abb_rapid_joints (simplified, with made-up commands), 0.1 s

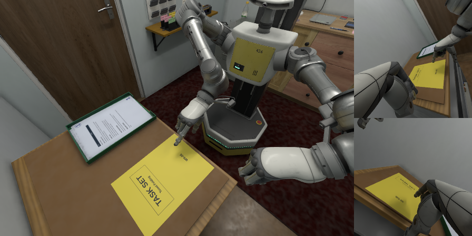R joints 121 27 -108 72 -108 56 -93, 765 61 49, 34 -3 -94, 94 -6 34, 67, tips 9 -5 134, 16 108 136, 6 47 80, -11 44 71. L joints 80 51 -27 61 94 -83 -27, 803 296 151, 15 -20 -97, -58 77 -24, 0, tips 23 -48 87, 19 -51 134, 6 -47 80, -11 -43 72. Torso joints 435. Base. Camera 1029 274 556, -46 -46 -76, -67 74 -4
T_ROB_R: MoveAbsJ [120.9,26.6,-107.9,71.8,-108.3,56.5,-93.3], v10, fine, tool0;
T_ROB_R: g_MoveTo 66.6;
T_ROB_R: Set_thumb [9.4,-5.5,134.0];
T_ROB_R: Set_index [16.1,107.7,135.6];
T_ROB_R: Set_middle [6.3,46.8,80.3];
T_ROB_R: Set_ring [-10.7,43.6,71.1];
T_ROB_L: MoveAbsJ [80.3,51.1,-27.3,60.5,93.5,-82.6,-27.3], v10, fine, tool0;
T_ROB_L: g_MoveTo 0.0;
T_ROB_L: Set_thumb [22.5,-47.7,86.6];
T_ROB_L: Set_index [18.6,-51.3,134.4];
T_ROB_L: Set_middle [6.3,-46.9,80.3];
T_ROB_L: Set_ring [-11.1,-43.4,71.6];
Set_torso [435.2];
Set_base [0.0,0.0,0.0];

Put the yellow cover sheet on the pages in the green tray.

T_ROB_R: MoveAbsJ [118.9,22.8,-107.7,68.2,-109.6,55.6,-92.0], v200, fine, tool0;
T_ROB_R: g_MoveTo 66.1;
T_ROB_R: Set_thumb [9.2,-5.5,133.1];
T_ROB_R: Set_index [16.1,107.7,135.9];
T_ROB_R: Set_middle [6.3,46.8,80.4];
T_ROB_R: Set_ring [-10.7,43.4,71.0];
T_ROB_L: Set_thumb [22.8,-48.2,87.1];
T_ROB_L: Set_index [18.4,-51.5,134.5];
T_ROB_L: Set_middle [6.3,-46.7,80.7];
T_ROB_L: Set_ring [-11.1,-43.4,71.5];
Set_base [-0.1,0.0,0.0];
